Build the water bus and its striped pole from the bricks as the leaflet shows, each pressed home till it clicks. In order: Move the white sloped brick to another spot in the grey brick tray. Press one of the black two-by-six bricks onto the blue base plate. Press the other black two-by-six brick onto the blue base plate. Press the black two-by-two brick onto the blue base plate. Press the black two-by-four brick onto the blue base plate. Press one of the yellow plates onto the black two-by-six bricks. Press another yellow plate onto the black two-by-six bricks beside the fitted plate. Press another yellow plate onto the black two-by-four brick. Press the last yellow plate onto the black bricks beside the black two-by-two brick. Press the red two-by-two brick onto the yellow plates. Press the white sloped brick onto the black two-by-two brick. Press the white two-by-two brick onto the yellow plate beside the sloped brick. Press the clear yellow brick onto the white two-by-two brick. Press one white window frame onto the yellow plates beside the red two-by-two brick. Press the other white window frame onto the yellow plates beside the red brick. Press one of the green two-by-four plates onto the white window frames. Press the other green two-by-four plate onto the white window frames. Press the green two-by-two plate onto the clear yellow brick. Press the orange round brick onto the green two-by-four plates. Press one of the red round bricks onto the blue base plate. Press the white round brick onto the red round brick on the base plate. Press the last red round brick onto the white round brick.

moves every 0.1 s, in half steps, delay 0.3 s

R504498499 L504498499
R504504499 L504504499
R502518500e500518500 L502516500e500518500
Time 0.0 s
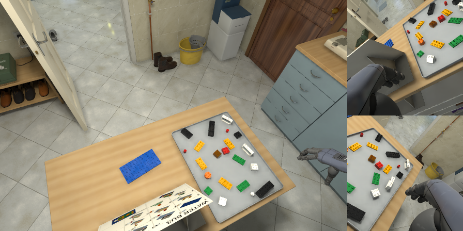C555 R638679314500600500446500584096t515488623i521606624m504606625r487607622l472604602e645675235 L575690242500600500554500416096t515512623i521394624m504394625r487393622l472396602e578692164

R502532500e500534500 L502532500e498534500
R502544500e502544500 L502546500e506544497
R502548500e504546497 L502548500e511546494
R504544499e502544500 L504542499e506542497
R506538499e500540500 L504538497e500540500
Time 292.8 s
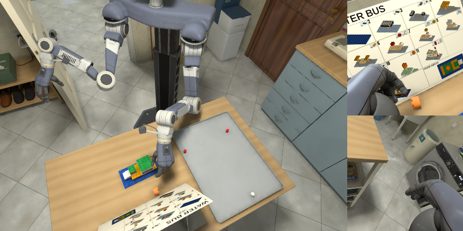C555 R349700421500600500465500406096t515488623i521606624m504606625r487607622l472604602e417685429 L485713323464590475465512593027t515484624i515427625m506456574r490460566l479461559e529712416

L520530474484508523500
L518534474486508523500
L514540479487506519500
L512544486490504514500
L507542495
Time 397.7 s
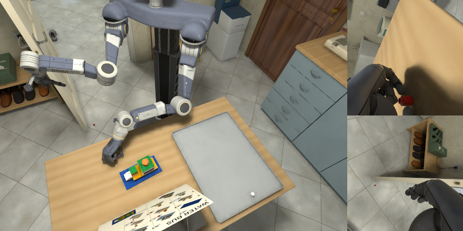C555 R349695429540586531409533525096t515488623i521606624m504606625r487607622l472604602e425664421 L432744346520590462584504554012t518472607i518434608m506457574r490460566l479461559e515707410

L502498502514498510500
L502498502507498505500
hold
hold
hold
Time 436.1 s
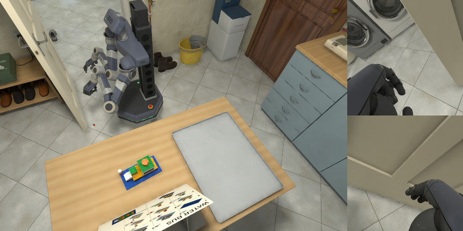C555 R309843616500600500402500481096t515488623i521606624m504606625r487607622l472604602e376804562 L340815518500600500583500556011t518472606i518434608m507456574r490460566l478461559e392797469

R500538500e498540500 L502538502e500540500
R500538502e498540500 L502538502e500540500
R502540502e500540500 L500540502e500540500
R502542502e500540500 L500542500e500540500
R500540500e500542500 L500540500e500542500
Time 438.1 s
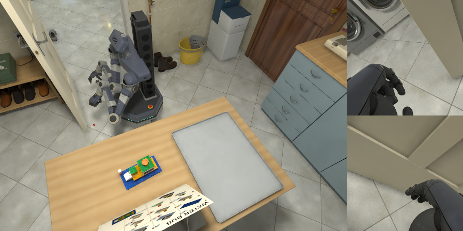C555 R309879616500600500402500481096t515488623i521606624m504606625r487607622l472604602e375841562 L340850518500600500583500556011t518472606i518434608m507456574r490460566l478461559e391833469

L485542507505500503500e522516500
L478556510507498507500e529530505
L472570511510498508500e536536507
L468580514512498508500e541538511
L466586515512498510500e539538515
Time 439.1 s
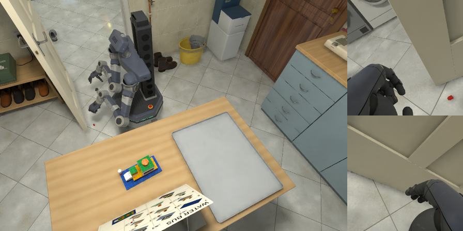C555 R309879616500600500402500481096t515488623i521606624m504606625r487607622l472604602e375841562 L328881523491599514582500557011t518472606i518434608m507456574r490460566l478461559e404844472

L464588515512498510500e509530529
L466588515512498510500e506530531
L466586513512498508500
L464586513512498508500
L462588513512498510500e494530542
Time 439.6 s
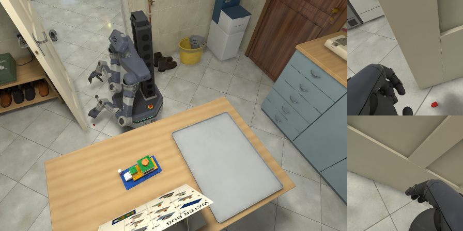C555 R309879616500600500402500481096t515488623i521606624m504606625r487607622l472604602e375841562 L318905528482595525581500558011t518472606i518434608m507456574r490460566l478461559e408852479

L464586513510498510500e488528545
L470574512510498508500e488524543
L476562511507498507500e487520537
L481546508505498507500e488514531
L487532505505498505500e492508524
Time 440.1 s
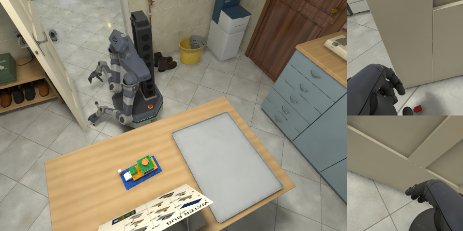C555 R309879616500600500402500481096t515488623i521606624m504606625r487607622l472604602e375841562 L308929532475590534581500559011t518472606i518434608m507456574r490460566l478461559e407860489

L492514501e496504513
L498504500
hold
hold
hold
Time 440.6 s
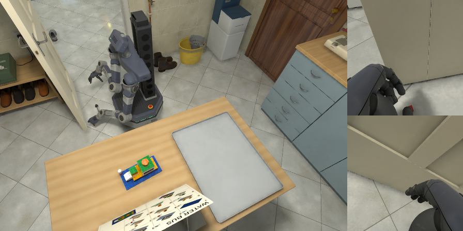C555 R309879616500600500402500481096t515488623i521606624m504606625r487607622l472604602e375841562 L304939534471588538580500560011t518472606i518434608m507456574r490460566l478461559e404864496

hold
L500498498
L499498496
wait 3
L500510500
L498522500
L498538500
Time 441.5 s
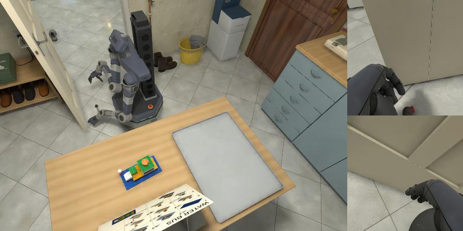C555 R309879616500600500402500481096t515488623i521606624m504606625r487607622l472604602e375841562 L304939533471588538580500560011t518472606i518434608m507456574r490460566l478461559e404864496

L498546500
L500544502
L500534502
L500522500500500500500
L500514500
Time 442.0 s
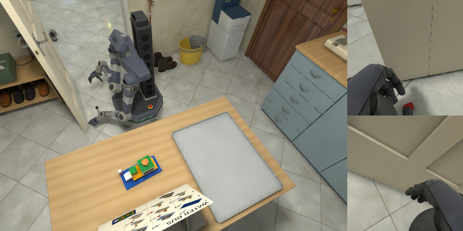C555 R309879616500600500402500481096t515488623i521606624m504606625r487607622l472604602e375841562 L303946533471588538580500560011t518472606i518434608m507456574r490460566l478461559e402865501

hold
hold
L500498500
hold
L498500500t499502500i499497500
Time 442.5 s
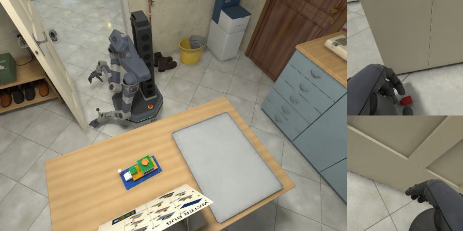C555 R309879616500600500402500481096t515488623i521606624m504606625r487607622l472604602e375841562 L303952534471588538580500560011t518472606i518434608m507456574r490460566l478461559e400866505

L493506495500502500500
L486514492
L486516492t500501500
L491514494
L495508497
hold
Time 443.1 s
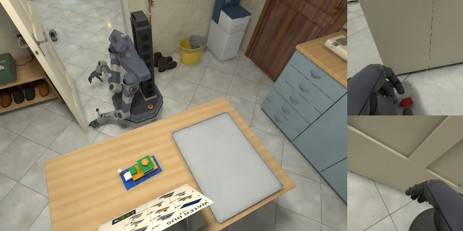C555 R309879616500600500402500481096t515488623i521606624m504606625r487607622l472604602e375841562 L302954533472588539580500559014t517474606i517432608m507456574r490460566l478461559e398866506

hold
hold
L500504498
L497510496500498500500
L498512498
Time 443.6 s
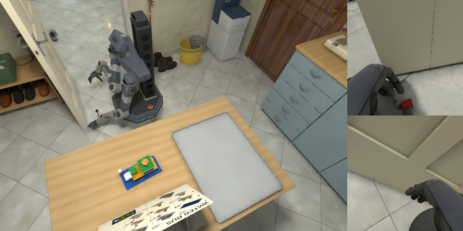C555 R309879616500600500402500481096t515488623i521606624m504606625r487607622l472604602e375841562 L300956532472588539580500559015t517474606i517432608m507456574r490460566l478461559e395865508

L500512500
L500510500
L500508502
L500506500
L500506500
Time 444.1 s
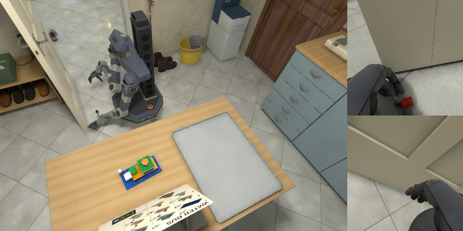C555 R309879616500600500402500481096t515488623i521606624m504606625r487607622l472604602e375841562 L300959532471588539580500560015t517474606i517432608m507456574r490460566l478461559e394866510

L500504500
hold
hold
Lt500496500i500504500
Lt500495500
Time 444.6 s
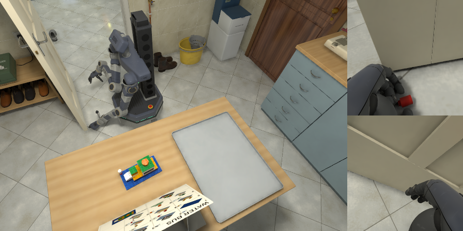C555 R309879616500600500402500481096t515488623i521606624m504606625r487607622l472604602e375841562 L300961532471588539580500560015t517474606i517432607m507456574r490460566l478461559e392865513

Li500505500
Li501505500
hold
Li501505500
Lt499503500i500504500
Li500504501
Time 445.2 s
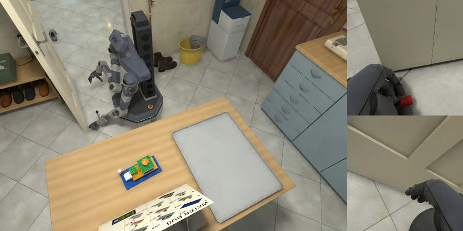C555 R309879616500600500402500481096t515488623i521606624m504606625r487607622l472604602e375841562 L299961532471588538580500560009t518470606i518436607m507456574r490460566l478461559e392865513

Li500504501
Li500505501
Li501505500
Li501506500
Li501506499
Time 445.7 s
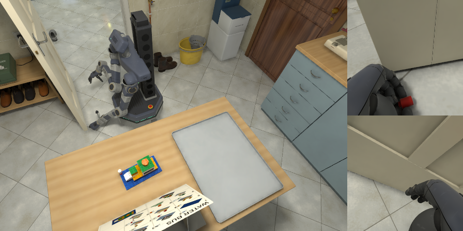C555 R309879616500600500402500481096t515488623i521606624m504606625r487607622l472604602e375841562 L299961531471588538580500560009t517473606i518441608m507456574r490460566l478461559e392865513

Li500501499
Lt500497500i500502498m500500499r500500499l501500499
Lm500500497r500500497l501500497
Li500503499
Lt500498500m500500497r500500497
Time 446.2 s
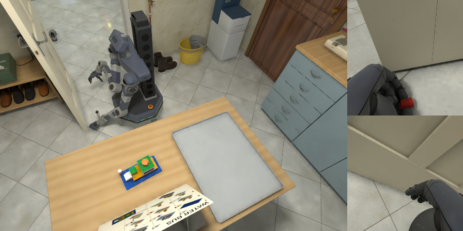C555 R309879616500600500402500481096t515488623i521606624m504606625r487607622l472604602e375841562 L299961531471588538580500560007t517473606i519445608m507456574r490460566l478461559e392865513

Lm500500497r500500497l500500498
hold
Lm500500497r500499498l500499498
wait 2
Lr499499498l500500499
hold
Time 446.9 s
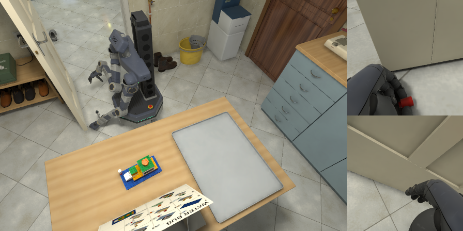C555 R309879616500600500402500481096t515488623i521606624m504606625r487607622l472604602e375841562 L300961532471588539580500560005t518471606i519445608m507456568r490460561l479460555e392865513

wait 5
L502498502
L502494502
L502490502
L502486500t499500499
L504484501r500500501l501500501
L507482503m500500501
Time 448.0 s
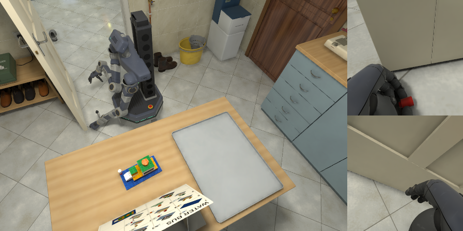C555 R309879616500600500402500481096t515488623i521606624m504606625r487607622l472604602e375841562 L300961532472588539580500560005t518471606i519444608m507456567r490459559l478460553e393866512

L505484503t500499499
L503488504
L502494502
hold
hold
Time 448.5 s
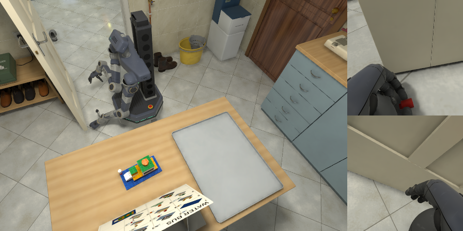C555 R309879616500600500402500481096t515488623i521606624m504606625r487607622l472604602e375841562 L301957532471588538580500560005t517471606i519445608m507456567r490459560l479460554e396866509

hold
L504486499
L508470499
L514452497e532498465
L518440497e539496458
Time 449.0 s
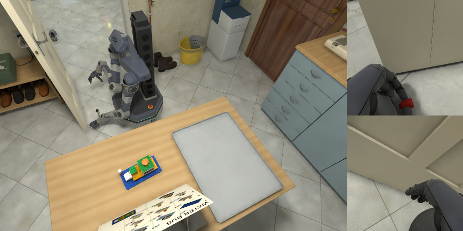C555 R309879616500600500402500481096t515488623i521606624m504606625r487607622l472604602e375841562 L301956532471588538580500560005t517471606i519445608m507456568r490459560l479460554e397866508

L524424496e547494457
L528410495e548490454
L528404495e542484453
L528406495e534480453
L529406494t500497499e528476454
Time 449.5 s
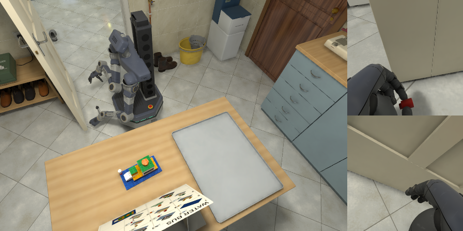C555 R309879616500600500402500481096t515488623i521606624m504606625r487607622l472604602e375841562 L306939531471588538580500560005t517471606i519445608m507456568r490459560l479460554e407866499

L529406494i501504499e522472455
L528404495m500500499e516472456
L527404493r500500499l500500499e513472459
L527404493e511472463
L525404493e508472466
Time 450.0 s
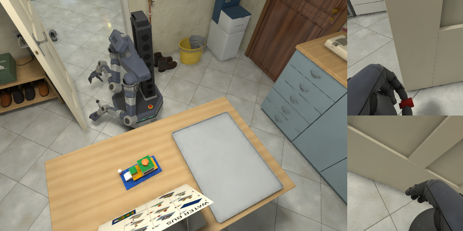C555 R309879616500600500402500481096t515488623i521606624m504606625r487607622l472604602e375841562 L314913530471588539580500560005t517470606i519444609m507456568r490459560l479460554e417860487

L525404493e504472469
L527404493e501474471
L528404495e497476474
L526404495e492476477
L526404497e486476478
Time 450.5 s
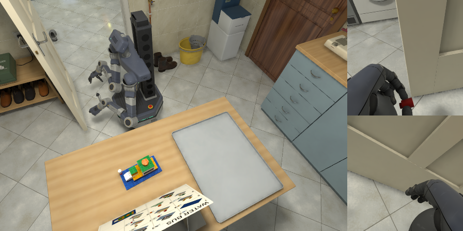C555 R309879616500600500402500481096t515488623i521606624m504606625r487607622l472604602e375841562 L322887528472588539580500560004t517470606i519445609m507456567r490459559l478460553e420853478

L528408497e481474477
L524418496e480476479
L520432498e479478484
L514450499e481482487
L510466498t500499499i500504498e486486490
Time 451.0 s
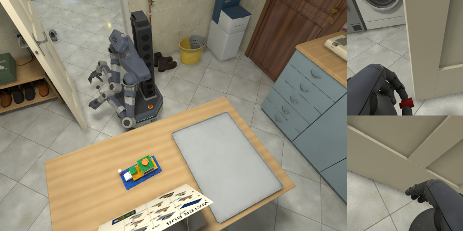C555 R309879616500600500402500481096t515488623i521606624m504606625r487607622l472604602e375841562 L330861527471588539580500560004t517470606i519445609m507456567r490459559l478460553e418846471

L506482499
Lm500500501r500500501l501500501
hold
hold
hold
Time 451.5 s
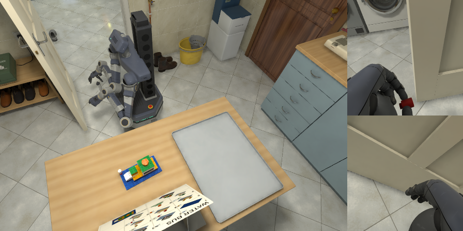C555 R309879616500600500402500481096t515488623i521606624m504606625r487607622l472604602e375841562 L333851526472588539580499560005t517470607i518445609m507456567r490459559l478460553e413842468

hold
hold
L500498502
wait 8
R500496500 L500494500
R500488500e500488500 L500488500e502488500
R500480502e500478500 L500480500e504480501
R500472502e500470500 L500470502e502472502
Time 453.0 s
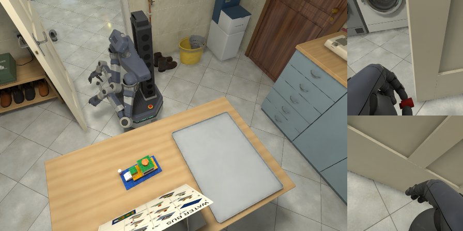C555 R309879616500600500402500481096t515488623i521606624m504606625r487607622l472604602e375841562 L333851526472588539580499560005t517470607i518445609m507456567r490459560l479460554e413842468

R500466502e500464500 L500464502e500464500
R500458500e500460500 L500456502e500458500
R500450500e498458500 L500450500e498456498
R500446500e496458501 L500448500e493454497
R500452502e496460501 L502452502e496456499
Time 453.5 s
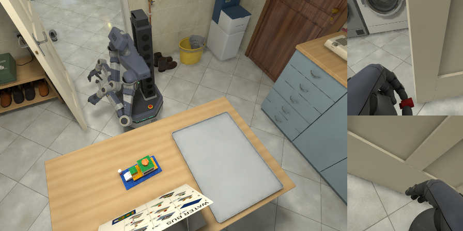C555 R309873616500600500402500481096t515488623i521606624m504606625r487607622l472604602e375835562 L333845526472588539580500560005t517470607i518445609m507456567r490459560l479460554e413835468

R502458502e500460500 L502456502e500460500
R502460502e500460500 L500458502e502460500
R500458500e500458500 L500458502e500460500
R500458500e500458500 L500458502e500458500
R500458500e500458500 L500456500e500458500
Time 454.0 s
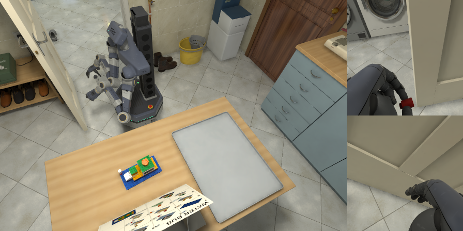C555 R309860616500600500402500481096t515488623i521606624m504606625r487607622l472604602e374824562 L333831526472588539580500560005t517470607i518445609m507456567r490459560l479460554e412823468

R500460500e500458500 L500458500e502460500
R500458502e500460500 L500458502e500460500
R502460502e500458500 L500460502e502460500
R502458502e500458500 L500458502e502458500
R500460500e500458500 L500458500e502458500
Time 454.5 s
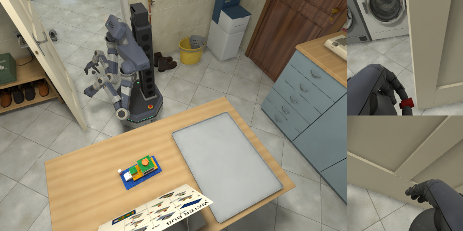C555 R309848616500600500402500481096t515488623i521606624m504606625r487607622l472604602e374812562 L333820526472588539580499560005t517470607i518445609m507456567r490459560l479460554e412812468

R500458500e500460500 L500456502e500458500
R500460500e500460500 L502460502e502460500
R500458502e498460500 L502458502e502460500
R500458502e498460500 L500456502e500460500
R500458502e500458500 L500456502e500458500
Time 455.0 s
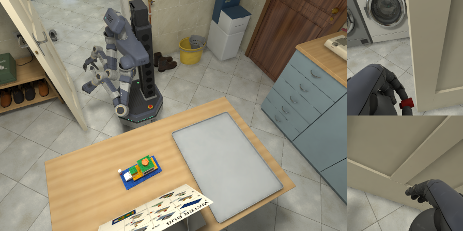C555 R309837616500600500402500481096t515488623i521606624m504606625r487607622l472604602e374800562 L333808526472588539580499560005t517470607i518445609m507456567r490459560l479460554e412800468

R502458502e500458500 L500458500e502458500
R502460500e500458500 L500460500e504460499
R500460500e500460500 L500460502e502460500
R500458500e500460500 L500458502e500460500
R500460502e500460500 L502460502e502460500
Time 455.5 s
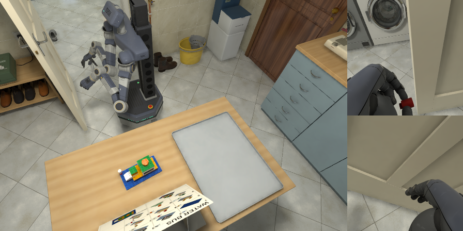C555 R309825616500600500402500481096t515488623i521606624m504606625r487607622l472604602e374789562 L333797526472588539580499560005t517470607i518445609m507456567r490459560l479460554e412789468

R500460502e500460500 L502460502e502460500
R500458502e500458500 L500458502e500460500
R502460502e500458500 L500460502e502460502
R502466502e502458500 L500466502e506462501
R500474500e504462499 L500474502e509468502
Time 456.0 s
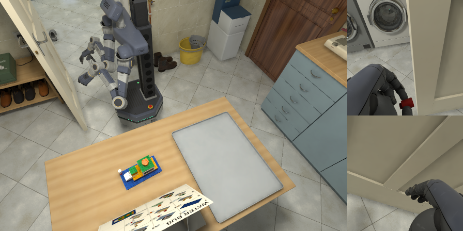C555 R309814616500600500402500481096t515488623i521606624m504606625r487607622l472604602e374778562 L333786526472588539580499560005t517470607i518445609m507456567r490459560l479460554e412777468

R500484500e502476500 L502482500e506480501
R500492502e500490500 L502490500e502492500
hold
hold
hold
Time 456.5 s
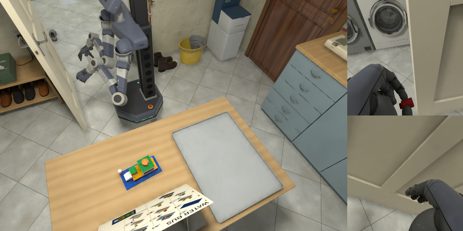C555 R309806616500600500402500481096t515488623i521606624m504606625r487607622l472604602e375768562 L333778526472588538580500560005t517470607i518445609m507456567r490459560l479460554e414768468

R502496502 L500494502
R502490500e500492500 L500490502e498490500
R500482500e500482500 L500482502e502482500
R500474502e500474500 L502474502e502474500
R500468502e500468500 L502466502e502468500
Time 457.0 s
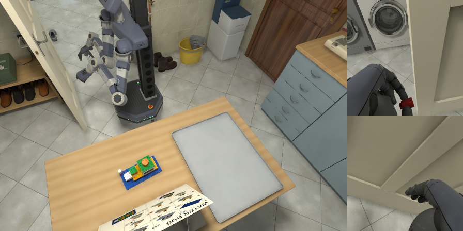C555 R309805616500600500402500481096t515488623i521606624m504606625r487607622l472604602e375767562 L333777526472588539580499560005t517470607i518445609m507456567r490459560l479460554e413768468

R500460502e500462500 L500458502e500462500
R500454502e498458500 L500452502e496456499
R502448502e496458501 L500448502e493454497
R502450502e496458501 L500450502e496456499
R500452500e498458500 L502452502e498456498
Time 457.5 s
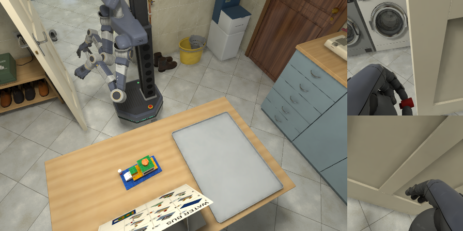C555 R309796616500600500402500481096t515488623i521606624m504606625r487607622l472604602e375760562 L333768526472588539580499560005t517470607i518445609m507456567r490459560l479460554e413760468

R500456500e498458500 L502456502e500458500
R502458502e500458500 L500458502e500458500
R502458502e500458500 L500458502e500458500
R500460502e500460500 L500460502e502460500
R500460502e500460500 L500458502e500460500
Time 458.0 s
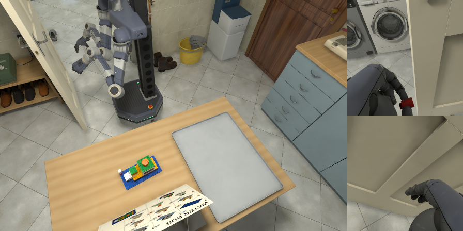C555 R309783616500600500402500481096t515488623i521606624m504606625r487607622l472604602e374748562 L333755526472588539580499560005t517470607i518445609m507456567r490459560l479460554e412748468

R500460502e500460500 L500458502e502460500
R500458502e500458500 L502458502e502458500
R502456502e500458500 L502456502e500458500
R502458502e500458500 L500456502e500458500
R500458502e500458500 L500456502e500458500
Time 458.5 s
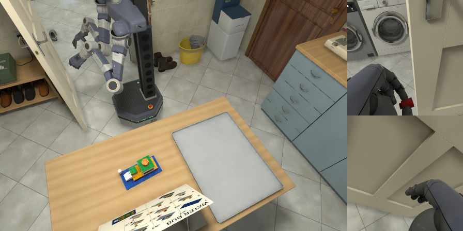C555 R309772616500600500402500481096t515488623i521606624m504606625r487607622l472604602e374737562 L333744526472588539580499560005t517470607i518445609m507456567r490459560l479460554e412736468

R500456502e498458500 L500456502e500458500
R500460502e500458500 L502458502e502458500
R502460502e500458498 L502458502e502458500
R502458500e500458500 L500458502e500460500
R500458500e500460500 L500458502e500460500
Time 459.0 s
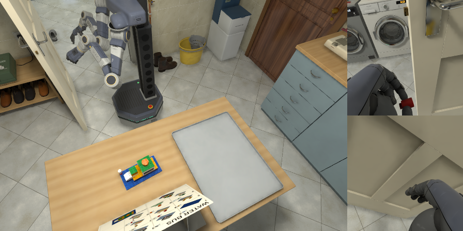C555 R309760616500600500402500481096t515488623i521606624m504606625r487607622l472604602e374725562 L333732526472588539580499560005t517470607i518445609m507456567r490459560l479460554e412725468

R500460502e500460500 L500458502e500460500
R502460502e500460500 L502460502e502460500
R502460502e500460500 L502460502e500460500
R500460502e498460500 L500458502e500460500
R500458502e498458500 L501458504e500460500
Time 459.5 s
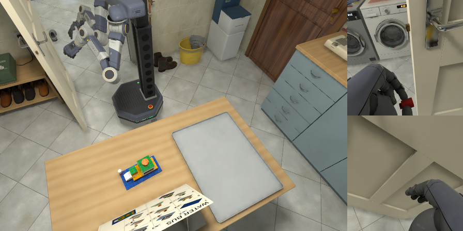C555 R309749616500600500402500481096t515488623i521606624m504606625r487607622l472604602e374713562 L333720526472588539580499560005t517470607i518445609m507456567r490459560l479460554e412713468

R500458502e500458500 L501458504e502460500
R502460502e500458500 L502460502e502458500
R502464502e502460500 L502464502e504462501
R500472502e504460499 L500470502e509466502
R500480502e502470500 L500478502e509474502
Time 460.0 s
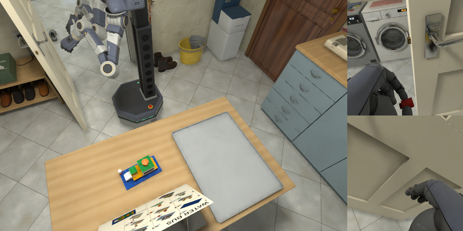C555 R309737616500600500402500481096t515488623i521606624m504606625r487607622l472604602e374702562 L333709526472588539580500560005t517470607i518445609m507456567r490459560l479460554e412702468

R502488502e500486500 L502488502e504486499
hold
L500496502
R500498502
hold
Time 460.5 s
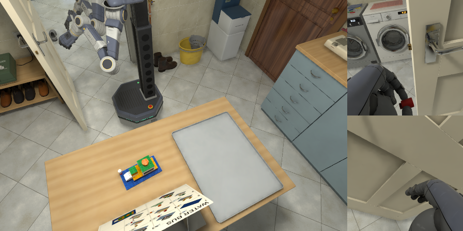C555 R309732616500600500402500481096t515488623i521606624m504606625r487607622l472604602e375693562 L333704526472588539580499560005t517470607i518445609m507456567r490459560l479460554e414694468

hold
B500501501
B502506506
B504515515
B507524525
B509532534
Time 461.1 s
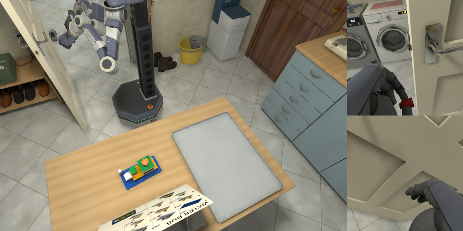C555 R309732616500600500402500481096t515488623i521606624m504606625r487607622l472604602e375694562 L333703526472588539580499560005t517470607i518445609m507456567r490459560l479460554e413694468

B511540542
B512548548
B514553554
B514558560
B515562564
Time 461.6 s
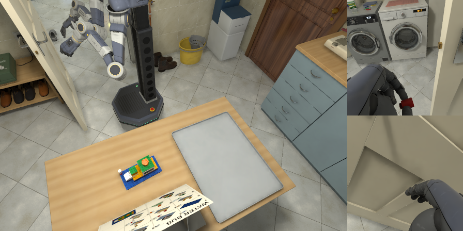C555 R309732590500600500404500471096t515488623i521606624m504606625r487607622l472604602e381693543 L342703503468588535573499568005t517470607i518445609m507456567r490459560l479460554e429694454

B515564566
B516565568
B516565568
B515564566
B514561563
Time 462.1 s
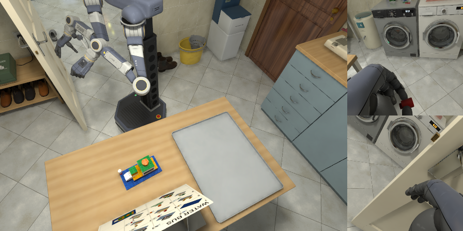C555 R319732533500600500414500450096t515488623i521606624m504606625r487607622l472604602e400694504 L372703456460588527556499583005t517470607i518445609m507456567r490459560l479460554e467694428

B514557559
B513552554
B512546548
B510538540
B509530532
